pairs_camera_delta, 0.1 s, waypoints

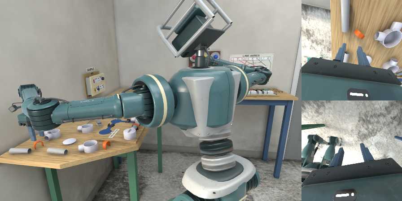R 359 -47 1167, 0 96 29, 64 -22 74, 50. L -516 162 814, 0 96 28, 24 -27 93, 34. Base. Camera 1277, -4 -96 -26

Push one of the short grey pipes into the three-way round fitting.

R: position x=+0 y=+0 z=+0 rotation rx=+0.3 ry=+0.7 rz=+0.4 | L: position x=-42 y=+7 z=-16 rotation rx=-0.9 ry=-8.0 rz=-3.8 | base forward=+0 left=+0 turn_left=+0.0
